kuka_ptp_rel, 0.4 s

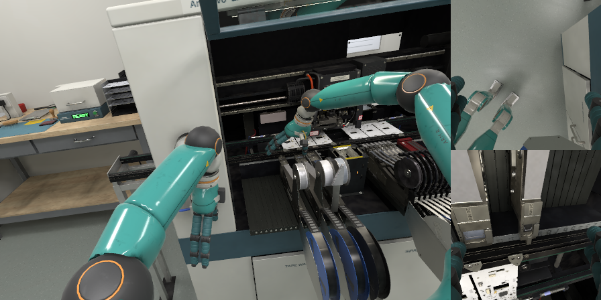R joints -22 137 18 66 -35 46 118, 616 -532 77, 42 -1 -91, 60 75 27, 126, tips 0 -76 146, 12 74 147, -12 74 147. L joints 133 27 -78 68 -79 103 13, 532 -39 118, 3 15 -99, 55 -83 -11, 126, tips 0 75 146, 12 -74 147, -12 -74 147. Torso joints 367. Camera 164 206 574, 64 -60 -48, -73 -67 -14

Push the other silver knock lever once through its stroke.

R: PTP_REL {A1 7.99, A2 -1.31, A3 -2.17, A4 1.31, A5 -4.14, A6 4.44, A7 3.06}
R: SET_thumb({thumb_x 0.0, thumb_y 1.0, thumb_z -0.4})
L: PTP_REL {A1 0.19, A2 0.69, A3 0.22, A4 1.06, A5 0.15, A6 0.08, A7 0.50}
SET_torso({t1 -1.3})
